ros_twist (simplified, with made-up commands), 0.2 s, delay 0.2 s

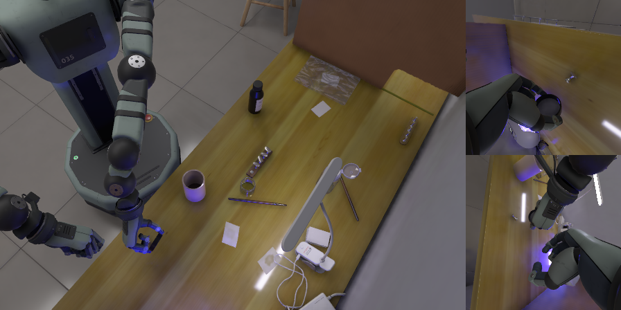R 596 -244 137, 29 -17 -94, 50 87 0, 12, tips 14 22 90, 14 57 91, 5 37 62, -9 34 55. L 639 -106 63, 48 45 -75, -29 89 35, 29, tips 13 -10 104, 12 -65 105, 5 -38 54, -8 -36 48. Camera 942 -114 985, -37 31 -88, 60 80 3

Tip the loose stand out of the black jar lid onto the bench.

right_twist: {linear: {x: 0.000, y: 0.000, z: 0.000}, angular: {x: 0.00, y: 0.00, z: 0.00}}
right_gripper: {position: 0.012}
right_thumb: {thumb_x: 0.000, thumb_y: 0.000, thumb_z: 0.000}
right_index: {index_x: 0.000, index_y: 0.000, index_z: 0.000}
right_middle: {middle_x: 0.000, middle_y: 0.000, middle_z: 0.000}
right_ring: {ring_x: 0.000, ring_y: 0.000, ring_z: 0.000}
left_twist: {linear: {x: 0.013, y: 0.043, z: 0.007}, angular: {x: -0.33, y: 0.10, z: 0.58}}
left_gripper: {position: 0.014}
left_thumb: {thumb_x: 0.000, thumb_y: 0.000, thumb_z: 0.000}
left_index: {index_x: 0.000, index_y: 0.000, index_z: 0.000}
left_middle: {middle_x: 0.000, middle_y: 0.000, middle_z: 0.000}
left_ring: {ring_x: 0.000, ring_y: 0.000, ring_z: 0.000}
